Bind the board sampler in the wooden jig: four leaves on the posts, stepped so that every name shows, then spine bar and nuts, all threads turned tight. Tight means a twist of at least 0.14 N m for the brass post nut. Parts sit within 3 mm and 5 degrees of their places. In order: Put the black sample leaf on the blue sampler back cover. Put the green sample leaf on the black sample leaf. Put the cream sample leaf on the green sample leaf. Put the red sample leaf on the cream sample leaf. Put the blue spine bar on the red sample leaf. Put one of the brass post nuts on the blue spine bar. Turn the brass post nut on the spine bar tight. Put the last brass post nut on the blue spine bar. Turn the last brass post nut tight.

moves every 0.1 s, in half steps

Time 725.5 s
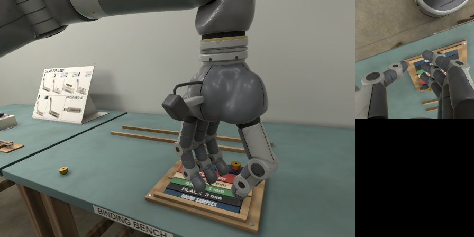C518 R517546320500600501434500575031t500472676i530525678m500526678r470525678e432471369

hold
hold
R489486506501488498500i500501500
R478474513501474496500
R462470520499460489500
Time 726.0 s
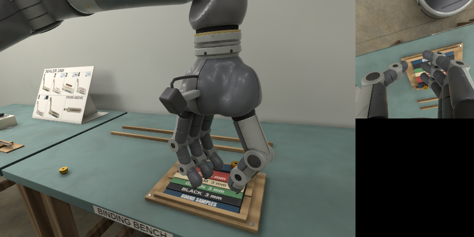C518 R515543322501600501427500568031t500472676i530525678m500526678r470525678e428467370

R449478528500448482500
R441484534502440473500e388468519
R440486532502438464500e375472516
R441490531500440460500e367472506
R441494528499442459500
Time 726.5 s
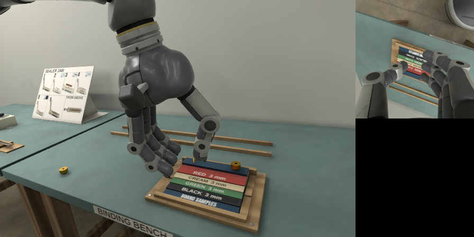C518 R500538331528596510405526519031t500472676i530526678m500526678r470525678e396457373

R438496531493440465500
R433496537487434473500
R430496540479428484500
R430498540474428496500
R432500541472428502500
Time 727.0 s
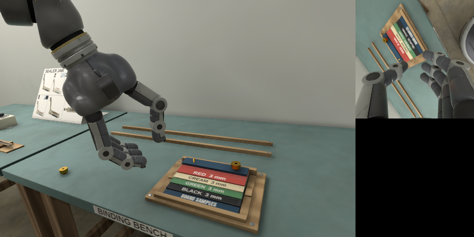C518 R482537341538590520421543455031t500472676i530526678m500526678r470526678e367450365

R429502542470426503500
R429502542473426503500e450466445
R429502542476426503500e455464439
R430504540479426503500
R428506540480426501500
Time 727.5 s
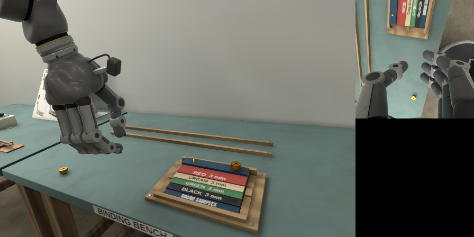C518 R461538353523596518474524407031t500472676i530526678m500526678r470526678e352442350

R428510540480424501500
R429512539483424501500e477470438
R429512539486424501500e484468436
R426514539486424501500e487472438
R426518539487424499500e495476442
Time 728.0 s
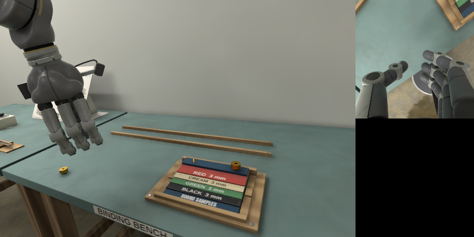C518 R441542364511598514545508411031t500472676i530526678m500526678r470526678e344435333

R427522538489424501500e502476449
R427528538485424502500e517474462
R430534537482426505500e531474482
R436542534483434507500e537480500
R447550528488444505500
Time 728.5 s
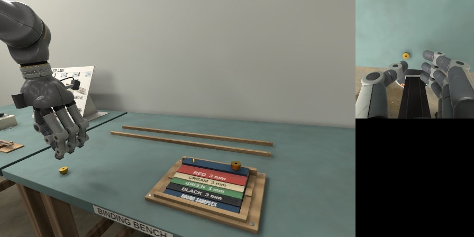C518 R421551374502600504593500462031t500472676i530526678m500526678r470526678e349430326

R463548518492462503500
R482540508496482502500
R496524502502494501500
R498508499502498501500
hold
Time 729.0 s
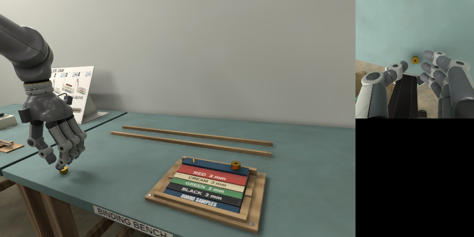C518 R415560376500600500598500481031t500472676i530526678m500526678r470526678e352430330

hold
R503512500
R504524501501502498500
R503528503
R500526500
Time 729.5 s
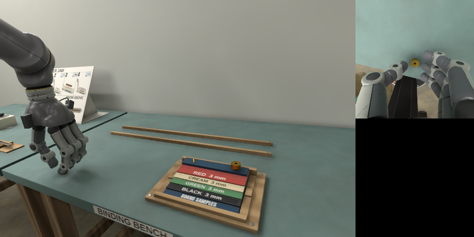C518 R416564376501600500598499480031t500472676i530526678m500526678r470526678e353431334

R501520498
R501512498t500504500i500497500m500496500r500497500
R500506500502500501500i500496500m500495500r500496500
R500502500t500504500m500495500r500496500
Rt500504500i500496500m500496500r500496500
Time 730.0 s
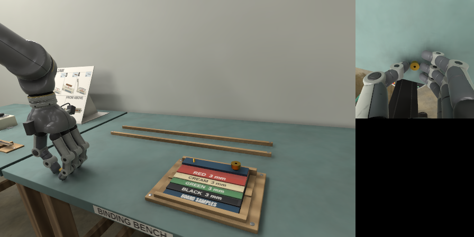C518 R416567376500600500598500480023t500475676i530522678m500522678r470522678e354432336

Rt500500501i500501500m500499500r500501500
R500500500t500503499i500499500m500498499r500499500
Rt500506498i500497499m500496499r500497499
Rt500510497i500495499m500495499r500495499
Rm500495499
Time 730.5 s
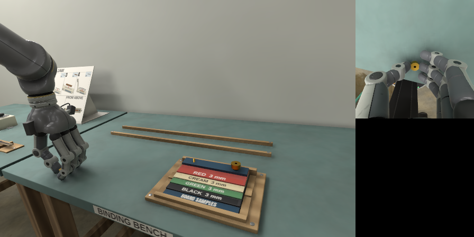C518 R416567376500600501598500480017t500480675i530519677m500520678r470519677e354432336

Rm500493498r500497499
Ri500498499m500491497r500497499
Ri500498500r500498500
R500494500t500505499
R500486500
R500470500t500504499m500493498
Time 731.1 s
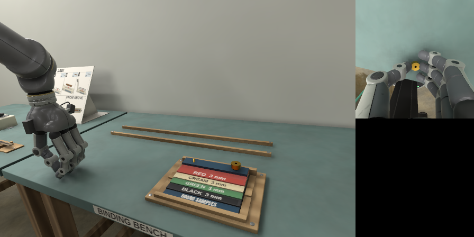C518 R416566376500600501598500480016t500481675i530516677m500520678r470515677e354431335

R506456500500496500500t500503499i500501500
R532446496500476500500t500501500i500502501m500494499r500501501
R562446493499454502500r500502501
R584458491497442500500t500499500i500502501m500495499
R590470491498434499500
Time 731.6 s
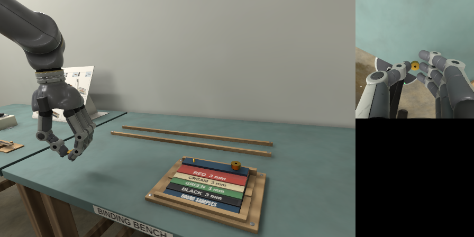C518 R428553375500600500599500510017t500480676i530517677m500520679r470517678e366424327

R589478490500434500500m500496499r500502501e570486502
R586484490500438500500i500501500m500497499r500502500e555496513
R579490492500442497500
R576492492500444497500i500501500
R577492491500444500500
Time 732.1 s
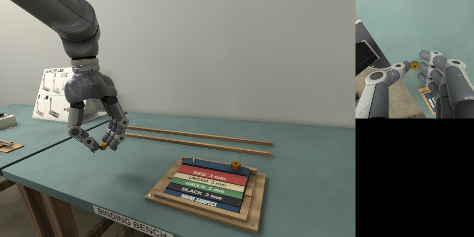C518 R451548372500600500576500565018t500478676i530518678m500519679r470518678e383422329

R579492492500442500500t500503499m500496498r500499500
R582494492501440498500t500504499i500499500
R583496490501438498500
R589498490500434497500r500499500
R594498489498432499500m500496499
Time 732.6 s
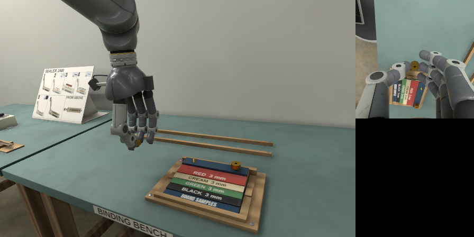C518 R472547370500600500533500594017t500479676i530518678m500519678r470518678e398425335

R600500489500428500500t500502499e567524527
R606502489501424498500t500501500i500501500m500497499e572528523
R600504489501426498500r500501500
R586506490501434498500
R568510493501448498500
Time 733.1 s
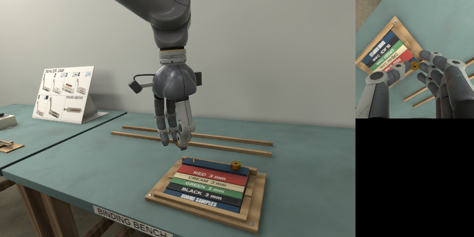C518 R501548367499600500459500591018t500478676i530519678m500519678r470518678e418433340

R546512495501466498500
R527510497501482498500
R510504498501492498500t500501499
hold
hold
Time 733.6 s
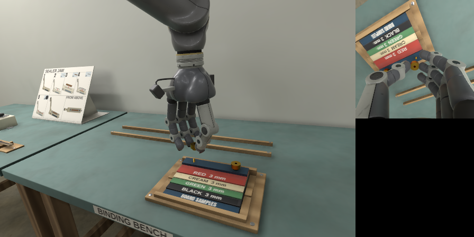C518 R508550366500600500443500582018t500478676i530519678m500519678r470518678e425435340

Rt500503499m500496499
R499504502t500506499i500498500m500495499r500498500
R495512503502500501500t500507498i500497499m500494498r500497499
R493520505503500503500
R497524500t500504499i500499500m500495499r500499500
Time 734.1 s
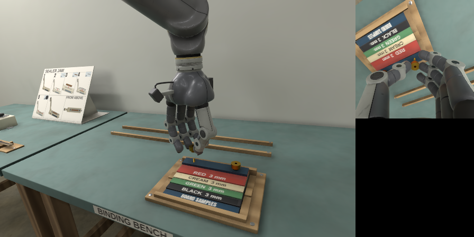C518 R507552366499600501444499583016t500480676i530517677m500519679r470516677e425436340

R500522500t500502499i500501500r500501500
R500516500t500501500m500495499
R500510500r500502501
R500506500t500501500i500501501m500496499
R500506500t500501500i500501501
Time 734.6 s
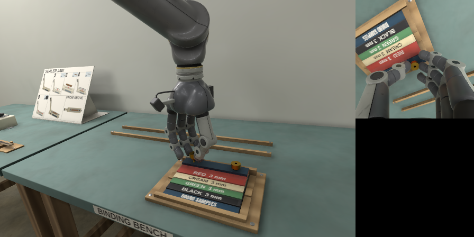C518 R507557366499600502444498583017t500479676i530517677m500519679r470517678e427437341

R500506500
R500506500m500497499
hold
R500502500
hold
hold
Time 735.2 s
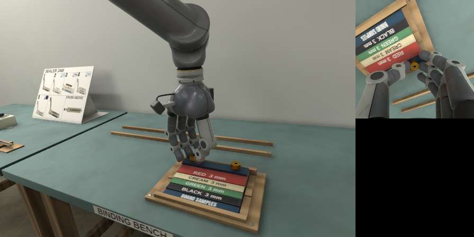C518 R507558366499600502444498583018t500478676i530518678m500519679r470518678e427438342

R500500500499546502500t500502499m500496499e489510522
R498502499499590502500t500505498i500498499m500495498r500498499
R499502502497604500500t500506498m500494498
R498500499497604500500t500507497i500498499e477520541
R498500499497604500500t500508497i500498499m500493497r500497499
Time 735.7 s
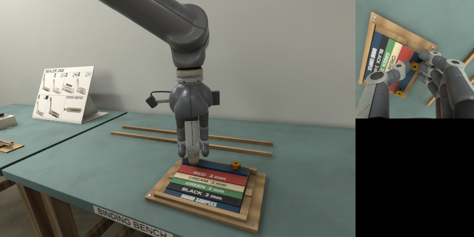C518 R507558366499600501515499599017t500480676i530517677m500519679r470516677e423441350

R497502500498604499500t500508497m500492497
R497502500498604499500t500508497i500498499e475530544
R497500500497604500500m500491497
R497500500500604500500m500490497
R499500502500604500500i500499500e479540545
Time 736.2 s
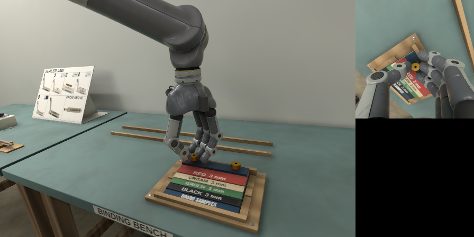C518 R507558366500600500592500539016t500481675i530515676m500520679r470514677e416449362

R499502502500604500500
R499502504500604500500
R500500503500604500500e486554543
R500502503500604500500
R500502503500602500500
